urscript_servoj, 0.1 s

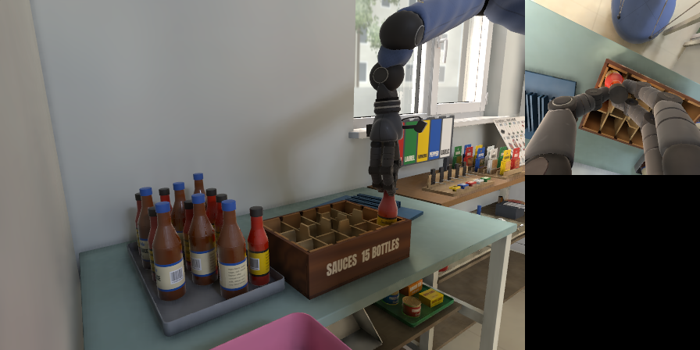R joints 131 43 -122 138 -67 21 86, 511 -202 187, -6 0 -100, -9 100 1, 8, tips 0 -14 174, 15 25 178, -15 9 175. Torso joints 573. Base. Camera 206 560 387, 68 -70 -21, -72 -69 -4
servoj([2.2872, 0.7434, -2.1220, 2.4118, -1.1702, 0.3681, 1.5007])
rq_move(241)
set_thumb([0.000, -0.014, 0.174])
set_index([0.015, 0.025, 0.178])
set_middle([-0.015, 0.009, 0.175])
set_torso([0.573])
set_base([0.000, 0.000, 0.0000])

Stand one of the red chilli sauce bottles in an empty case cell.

servoj([2.2668, 0.7425, -2.1322, 2.4164, -1.1593, 0.3356, 1.5040])
rq_move(255)
set_thumb([0.000, -0.001, 0.168])
set_index([0.015, -0.004, 0.165])
set_middle([-0.015, 0.017, 0.179])
set_base([0.000, 0.000, -0.0001])
